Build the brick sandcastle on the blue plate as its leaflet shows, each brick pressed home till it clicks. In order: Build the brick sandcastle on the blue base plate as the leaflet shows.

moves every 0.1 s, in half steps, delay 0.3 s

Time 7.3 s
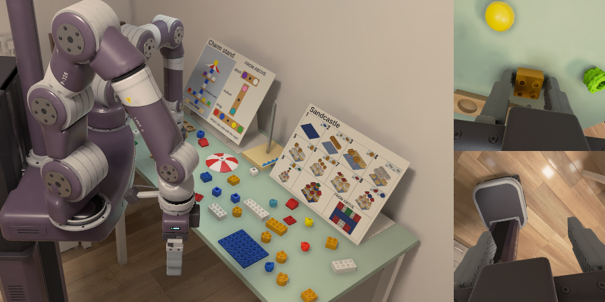C534 R485687428500600500505500400094e445576443 L467763619500600500486500401043e462636610

L500498500502500501469
hold
L499494497
L499472497
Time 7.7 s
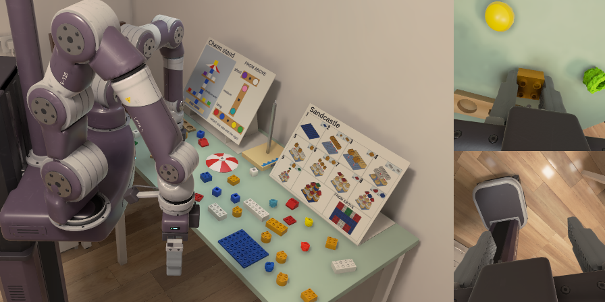C534 R485687428500600500505500400094e445576443 L467763619500600500486500401030e462636610

L499448497500500500500
L499432497
L499430497
L498454499
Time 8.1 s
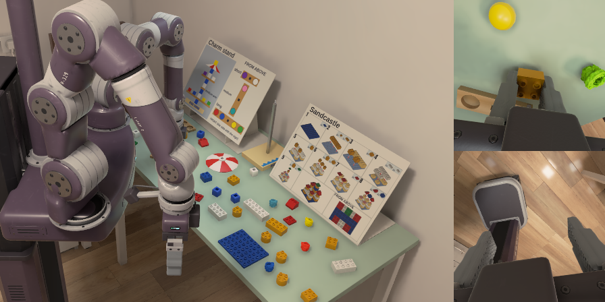C534 R485687428500600500505500400094e445576443 L467760619500600500486500401030e461634609

L498482499
hold
hold
L518490471500492500500
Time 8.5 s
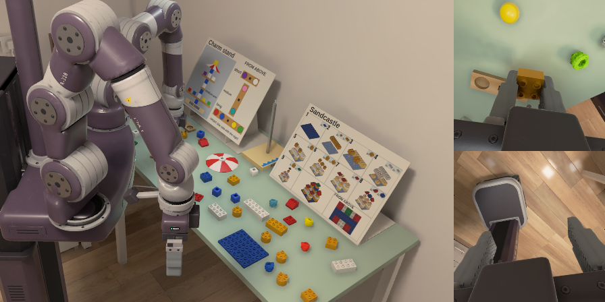C534 R485687428500600500505500400094e445576443 L467748619500600500486500401030e460622606

L538482441500486500500
R500500496 L554484415501482498500
L562492399498478499500
L567498392498476499500
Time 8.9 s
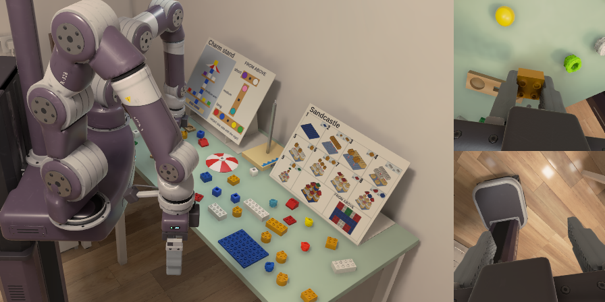C534 R485687429500600500505500400094e445576443 L470746615500600500490500400030e461621605

L571498394500478500500
L572496397498478499500
L572494397498476499500
L573494395496476498500
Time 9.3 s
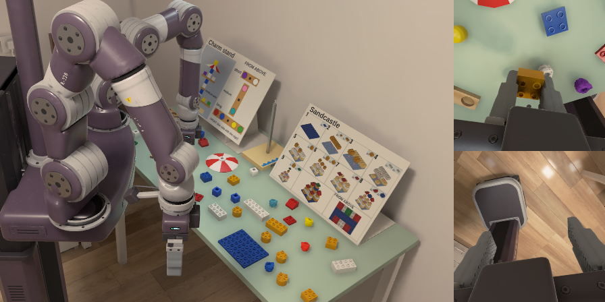C534 R485687428500600500505500400094e445576443 L483746594500600501506501400030e475619592

L571494398496478498500
L560494417498482499500
L545496439498488499500
L538496451499490497500
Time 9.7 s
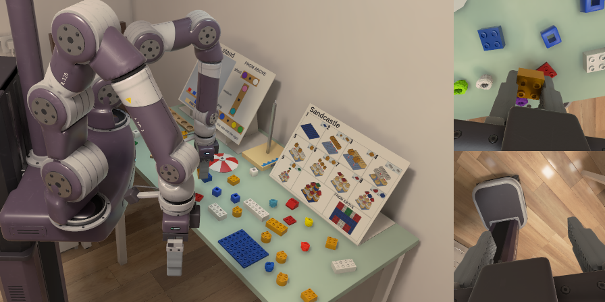C534 R485687428500600500505500400094e445576443 L497746572499600501523501403030e489619571

L535496452499488497500
L531496457498490499500
L525498465498492499500
L521498472500494500500
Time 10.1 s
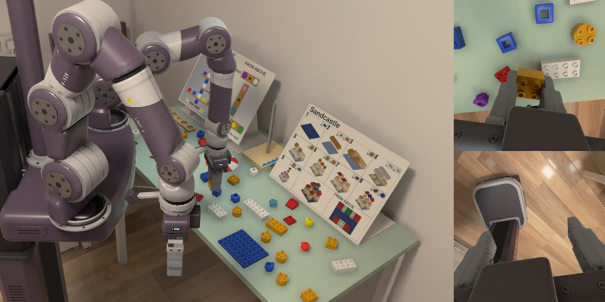C534 R485687428500600500505500400094e445576443 L506745558500600501533501406030e497619558

L521496474500494500500
L520496472501494503500
Re503500499 L520498472501494503500e502504472
L521498472502494501500
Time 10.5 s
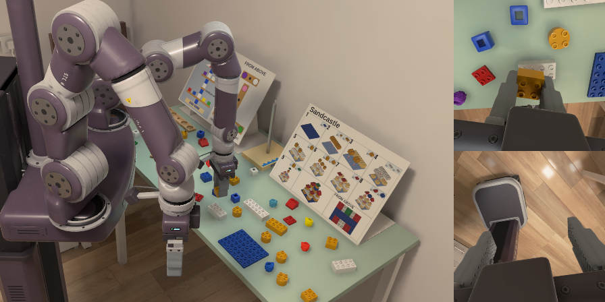C534 R485687428500600500505500400094e445576443 L510745552501600500538499407030e499619551

L521498468502492501500
L540494437500486500500
L555502409500480500500
L560512402498478499500
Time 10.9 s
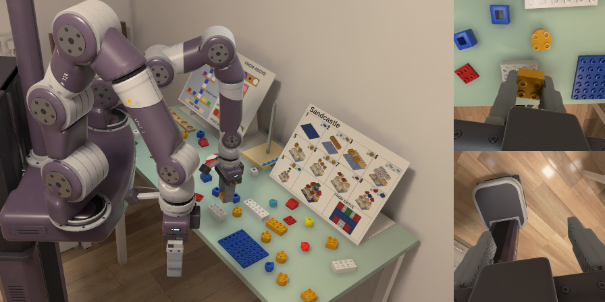C534 R485687428500600500505500400094e445576443 L515745545500600500543500409030e500620546

L553526414498480499500
L528546449498484499500
L508554482497490497500
L500536500
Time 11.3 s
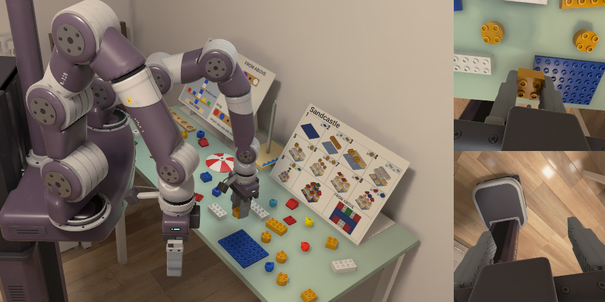C534 R485687428500600500505500400094e445576443 L527747527499600501555501416030e501624533

L497512503498498499500
hold
hold
hold
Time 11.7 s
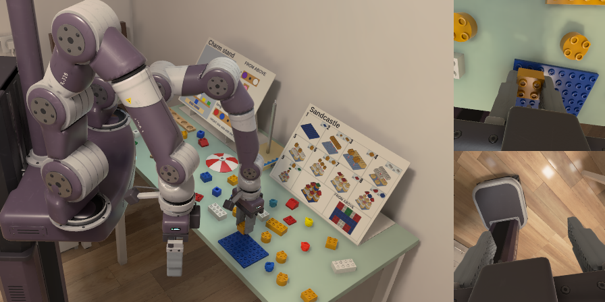C534 R485687428500600500505500400094e445576443 L529756523500600500560500420030e504634528

hold
L498500504
hold
hold
hold
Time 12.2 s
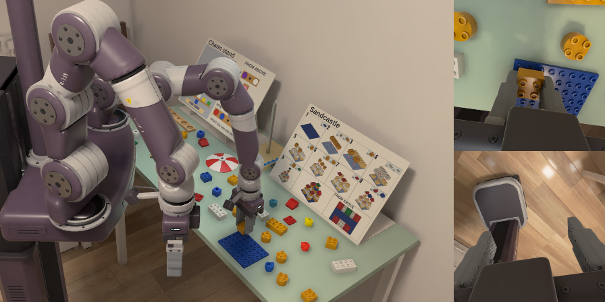C534 R485687428500600500505500400094e445576443 L529756522500600500560500420030e504634528

L493504506
L489512510501502503500
L492514507
L497512503
L497510501
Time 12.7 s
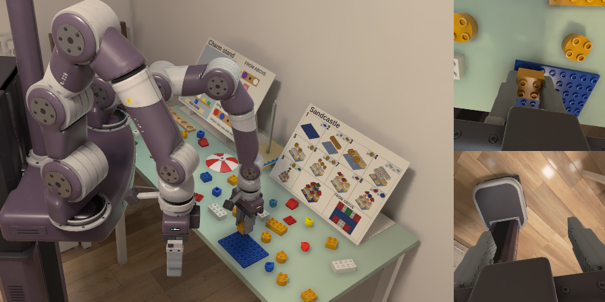C534 R485687428500600500505500400094e445576443 L529757523500600500560500420030e504634529

L497508501
hold
hold
hold
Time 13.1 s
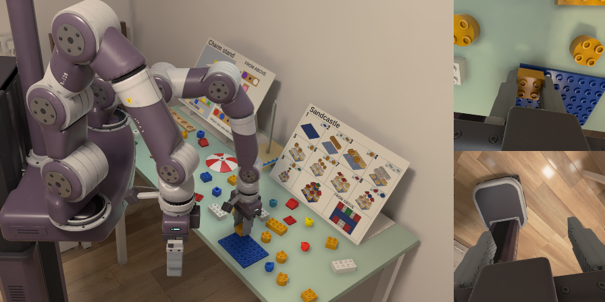C534 R485687428500600500505500400094e445576443 L528760524498600500560501420030e504637529

L497506501
L497512501
L497516501
L497520501
hold
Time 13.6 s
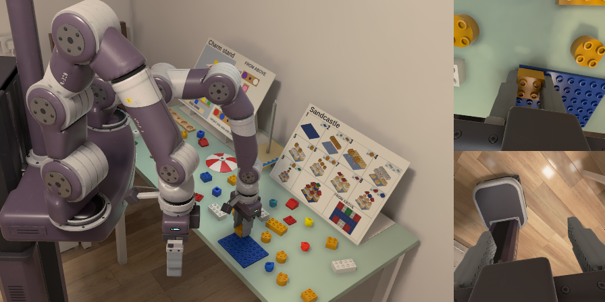C534 R485687428500600500505500400094e445576443 L528760524499600500560501420030e505638529

hold
hold
L497508501
L497502501
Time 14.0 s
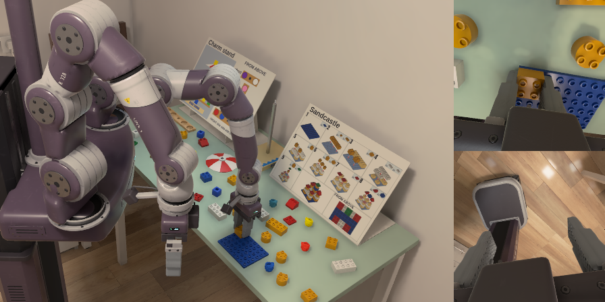C534 R485687428500600500505500400094e445576443 L528761524499600500560501420030e505639529

L499500502
L499498502499500502511
L497498501
hold
hold
